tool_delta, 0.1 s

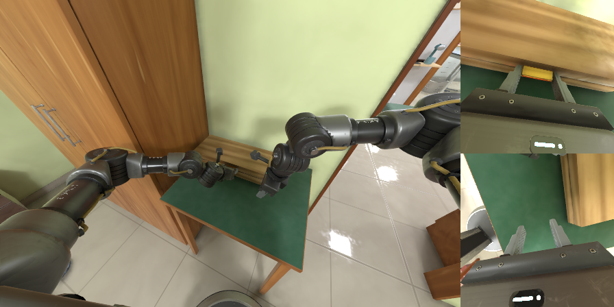R 120 474 342, -18 96 23, 43 -14 89, 50. L -4 553 516, 33 62 71, 91 0 -42, 60. Base. Camera 616, 0 66 75, 100 0 0

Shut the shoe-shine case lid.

R500501501 L497500504500499500492 B500500500
